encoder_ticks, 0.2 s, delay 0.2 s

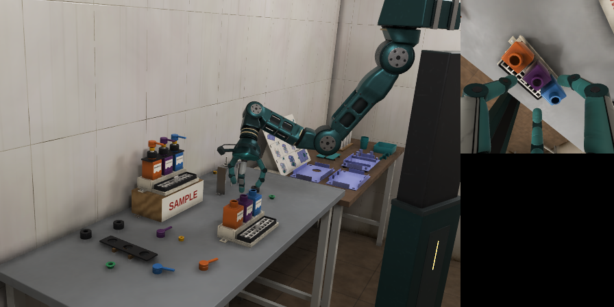R joints -47 26 88 41 -104 110, 329 373 169, 0 0 -100, 65 -76 0, 78, tips 0 -47 152, 41 24 152, -41 23 152. Torso joints 834. Base. Camera -827 1330 702, 76 -59 -28, -59 -80 6
1511,2342,3046,2516,869,3304,78,0,-47,152,41,24,152,-41,23,152,834,0,0,2048

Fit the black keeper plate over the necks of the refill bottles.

1510,2342,3045,2516,870,3304,78,0,-48,152,41,24,152,-41,24,152,834,-4,0,2077
